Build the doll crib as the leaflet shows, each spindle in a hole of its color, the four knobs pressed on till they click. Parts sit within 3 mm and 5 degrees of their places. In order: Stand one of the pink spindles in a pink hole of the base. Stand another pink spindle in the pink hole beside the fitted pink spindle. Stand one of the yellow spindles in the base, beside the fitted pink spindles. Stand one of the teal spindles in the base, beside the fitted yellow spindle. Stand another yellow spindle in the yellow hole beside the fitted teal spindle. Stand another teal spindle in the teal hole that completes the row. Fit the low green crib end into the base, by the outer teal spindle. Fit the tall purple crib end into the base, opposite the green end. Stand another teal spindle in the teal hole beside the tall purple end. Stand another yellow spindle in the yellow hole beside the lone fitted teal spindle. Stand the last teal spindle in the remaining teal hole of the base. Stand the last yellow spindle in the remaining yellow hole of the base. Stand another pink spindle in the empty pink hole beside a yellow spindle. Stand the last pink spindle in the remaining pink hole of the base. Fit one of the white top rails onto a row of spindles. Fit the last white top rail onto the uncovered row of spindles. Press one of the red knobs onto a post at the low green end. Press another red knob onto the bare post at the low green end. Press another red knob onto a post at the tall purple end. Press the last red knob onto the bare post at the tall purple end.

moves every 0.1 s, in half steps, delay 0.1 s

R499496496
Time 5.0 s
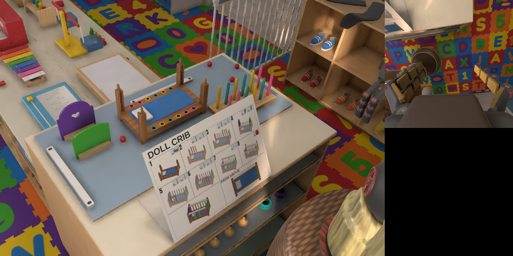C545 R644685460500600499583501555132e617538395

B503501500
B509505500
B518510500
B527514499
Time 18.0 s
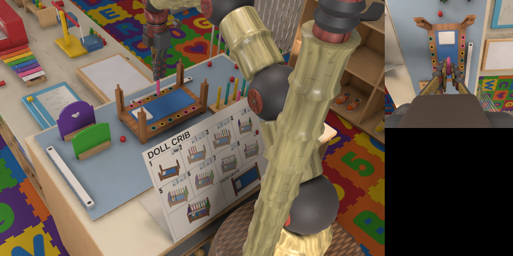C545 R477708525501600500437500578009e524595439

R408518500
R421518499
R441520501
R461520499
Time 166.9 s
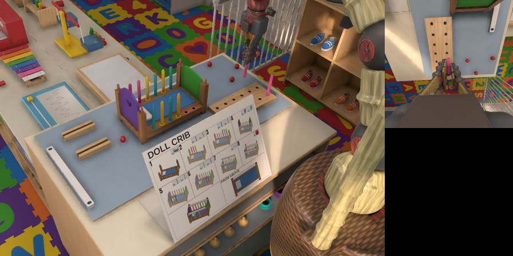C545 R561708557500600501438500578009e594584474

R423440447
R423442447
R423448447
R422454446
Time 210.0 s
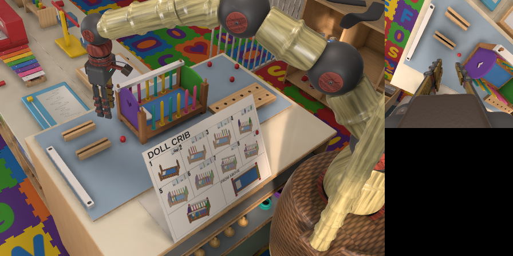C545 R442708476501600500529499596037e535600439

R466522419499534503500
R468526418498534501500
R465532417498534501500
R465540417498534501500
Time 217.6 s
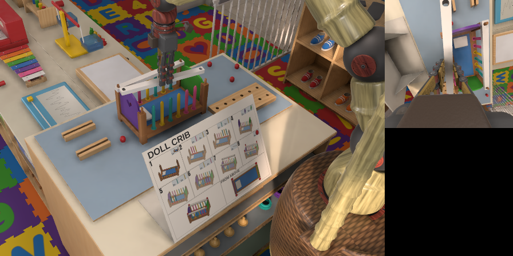C545 R488696506499600500450500587021e562579447

R543532531500478500500
R528548519500486500500
R515552507
R507544502502498499500
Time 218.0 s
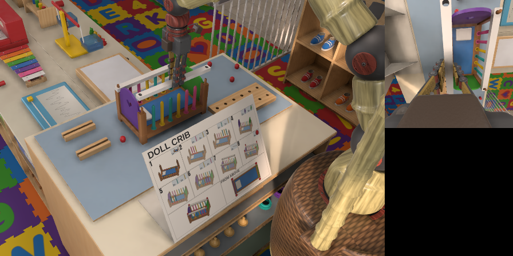C545 R496704512500600499438500579021e565581451

R504530499
R502516499
R504506499
hold
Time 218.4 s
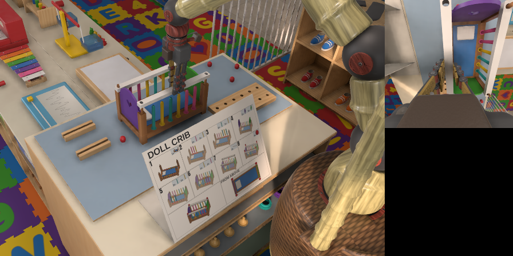C545 R496711512500600500438500578021e563584453

hold
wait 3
R502500499
R502504499
R502506499
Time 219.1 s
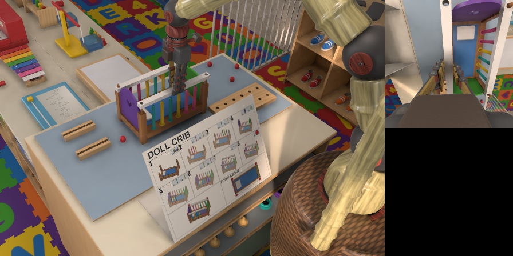C545 R496711512500600500438500578021e563584453

R502508499
R502508499
R504508499
R504506499
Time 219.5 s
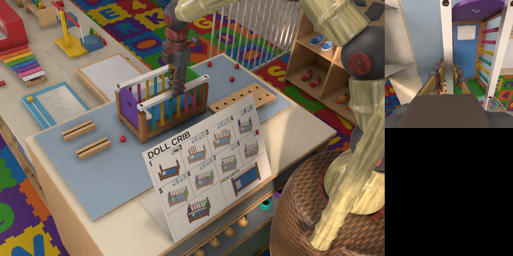C545 R496714512500600500438500578021e562585454

R504506499
R502506499
R502508499
R503508501
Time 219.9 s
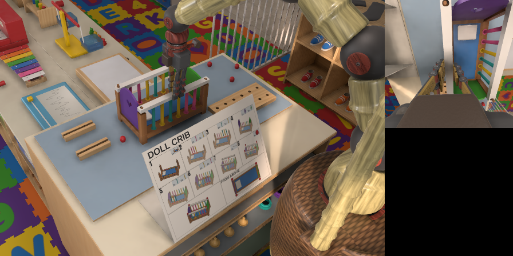C545 R496716512500600500438500578021e561586454

R503506501
R502506499
R504508499
R504508499
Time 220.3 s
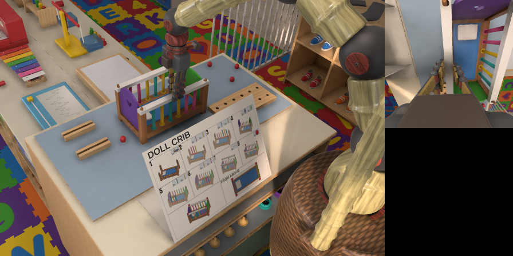C545 R496718512500600500438500578021e561587455

R502496499
hold
hold
R504496499
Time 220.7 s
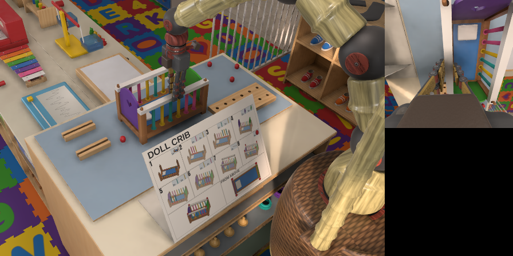C545 R496718512500600500437500578021e560587455

hold
hold
R504498499500500500510
hold
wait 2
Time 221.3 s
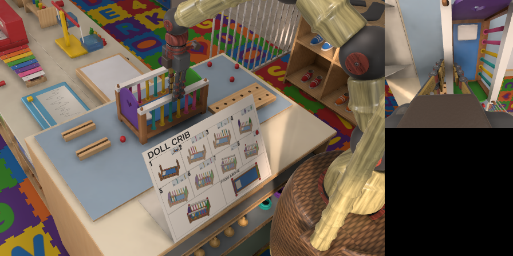C545 R496718512500600500438500578021e561587455

hold
hold
R504494499
R504486499
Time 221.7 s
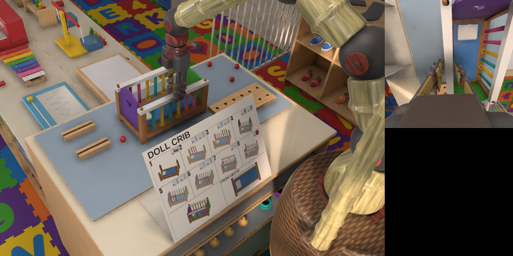C545 R496719512500600500438500578032e561587455

R502476499
R504462505500502500500
R507454512501506502500
R516454531499514503500
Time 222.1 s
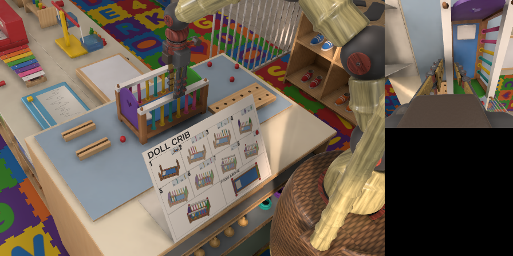C545 R496713512500600500439500579032e562585454

R524464549497524503506
R528478564497530503500
R531486572497532503500
R531492572498534505500
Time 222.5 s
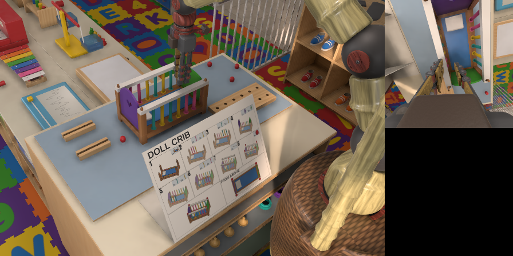C545 R500707524497600499454500589032e566584458

R533496571500534504500
R533498571500534504500
R531500572500534504500
R531506572500534504500
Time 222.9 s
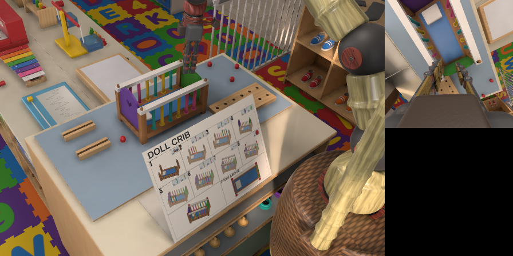C545 R507707540494600498479501598038e569588466

R531508572500534506500
R531510572502534506500
R531510572502534506500
R533514571502534506500
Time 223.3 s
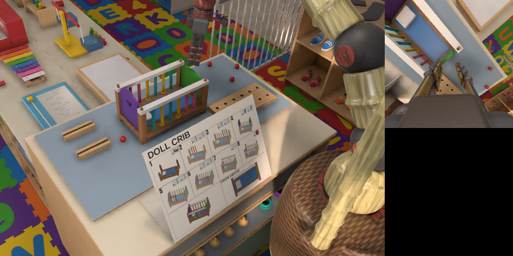C545 R513709556490599500505501600038e572594475

R533516571502534506500
R531516572501534504500
R531518572503534503500
R531522572504534505500
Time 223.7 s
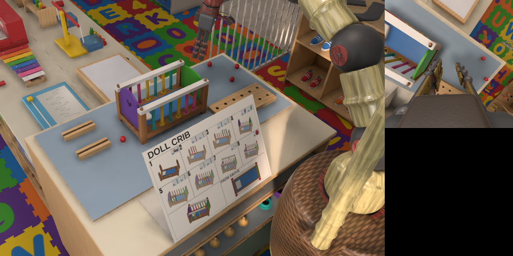C545 R519713572487599503530501595038e574601484

R531524572504534505500
R531526572504534505500
R531530572504534505500
R530532570504534505500
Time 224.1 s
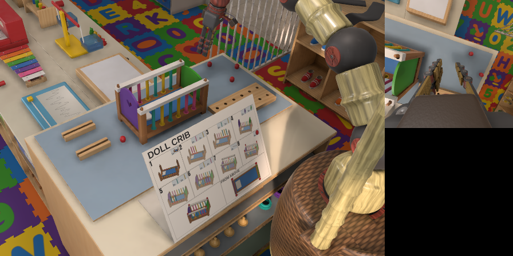C545 R525720588485599508554501584038e577611492

R530536570506536504500
R529546568505534502500
R529552566505532502500
R524556553505526502500
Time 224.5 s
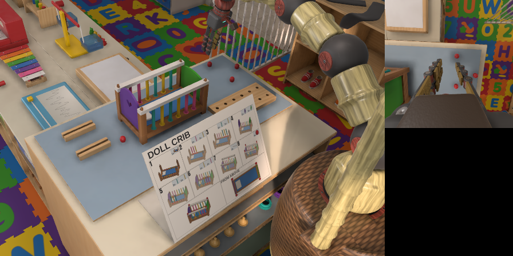C545 R531730604486598514574501568038e579625500

R516554537505518502500
R509544520504510500500
R505532507503506501500
R502518499
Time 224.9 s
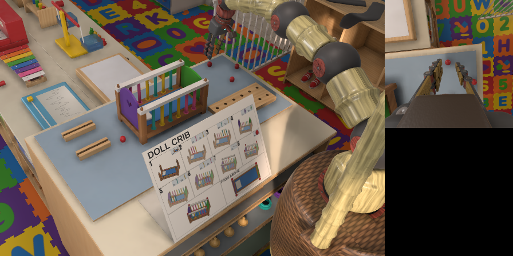C545 R534741612487598518581500558038e580640506

R501510497
R500502496
R500500496
hold
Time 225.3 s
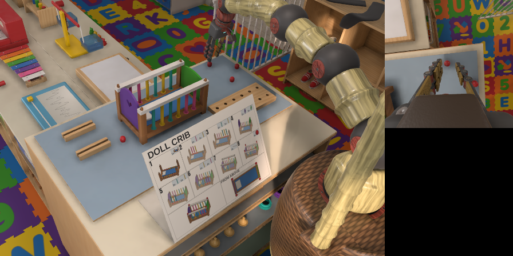C545 R535744613487597518582501557038e580642506

hold
hold
R495504493
R490516491
R493532492
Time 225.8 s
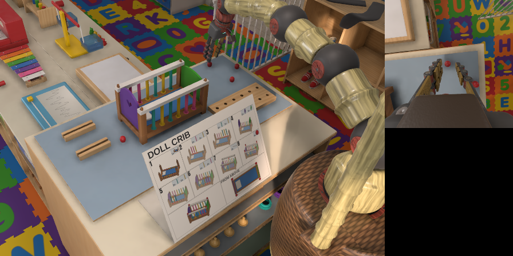C545 R534745612487597518582500558038e580643506

R496540495
R500532496
R500518496
hold
